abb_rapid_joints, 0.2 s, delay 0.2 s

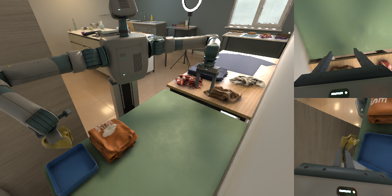R joints 117 80 -131 117 101 -113 -69, 294 -539 179, -62 -17 -76, 74 21 -64, 9. L joints 89 74 -85 131 92 -94 -18, 434 383 204, 0 1 -100, -97 -26 0, 90. Torso joints 685. Base. Camera 936 -346 699, -72 40 -57, 51 86 -4
T_ROB_R: MoveAbsJ [116.7,80.0,-130.7,116.8,101.5,-112.8,-69.0], vmax, fine, tool0;
T_ROB_R: g_MoveTo 9.3;
T_ROB_L: MoveAbsJ [89.4,74.2,-84.9,130.7,92.3,-93.9,-18.4], vmax, fine, tool0;
T_ROB_L: g_MoveTo 89.6;
Set_torso [685.1];
Set_base [0.0,0.0,0.0];

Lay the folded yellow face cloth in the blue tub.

T_ROB_R: MoveAbsJ [115.7,80.0,-130.9,116.6,100.8,-111.8,-69.2], vmax, fine, tool0;
T_ROB_R: g_MoveTo 5.1;
Set_base [0.0,-0.1,0.0];
